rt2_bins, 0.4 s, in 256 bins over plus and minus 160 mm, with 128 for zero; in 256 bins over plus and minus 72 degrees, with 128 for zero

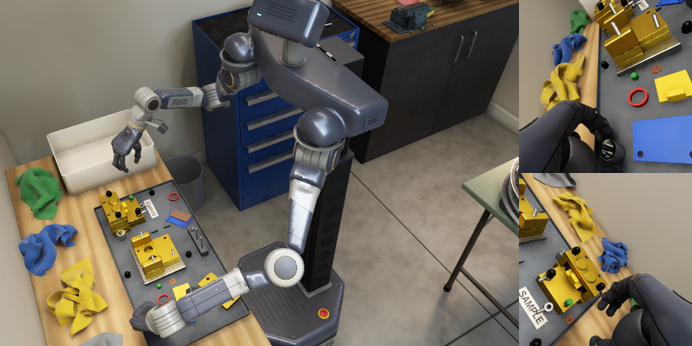R 465 -309 161, 3 -10 -99, 94 34 0, 33, tips 15 22 125, 24 71 125, 6 71 125, -10 40 66, -21 39 59. L 589 222 33, 0 1 -100, -34 94 1, 39, tips 15 -20 124, 24 -74 126, 7 -74 125, -9 -40 66, -21 -39 60. Base. Camera 638 915 1272, -34 -62 -71, -88 48 0

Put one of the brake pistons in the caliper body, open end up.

0 128 128 128 128 128 128 166 128 128 128 128 128 128 128 128 128 128 128 128 128 128 128 128 128 128 128 128 128 179 128 123 128 128 135 128 128 133 128 128 128 128 128 128 128 128 128 128
